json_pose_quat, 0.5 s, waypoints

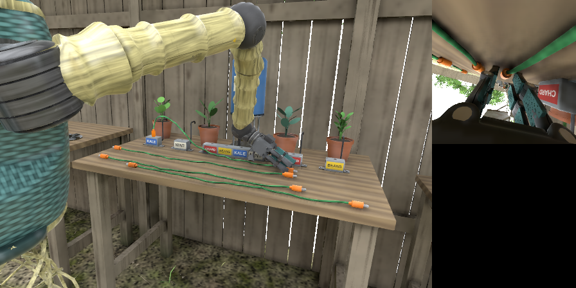R 878 -323 31, 12 -86 -50, 99 14 0, 30. Camera -117 -751 377, 76 60 -25, 62 -78 3
{"arm": {"position": [0.878, -0.323, 0.031], "rotation": [0.378, 0.569, 0.652, -0.329], "gripper": 0.030}}

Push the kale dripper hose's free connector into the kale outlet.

{"arm": {"position": [0.878, -0.322, 0.028], "rotation": [0.377, 0.569, 0.653, -0.328], "gripper": 0.000}}
